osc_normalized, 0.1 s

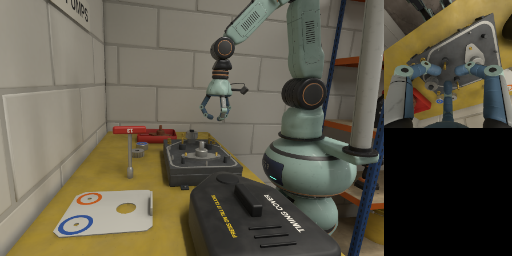R 310 -15 1029, 0 0 -100, 85 53 0, 29, tips 0 -23 132, 20 11 132, -19 11 132. Base. Camera 547 748 1161, -18 -96 -21, -98 17 5

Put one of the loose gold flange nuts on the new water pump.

[-0.031, -0.164, -0.053, 0.000, -0.008, -0.011, 0.88, 0.000, 0.062, -0.035, -0.078, -0.042, -0.050, 0.077, -0.048, -0.051, 0.000, 0.000, 0.000]
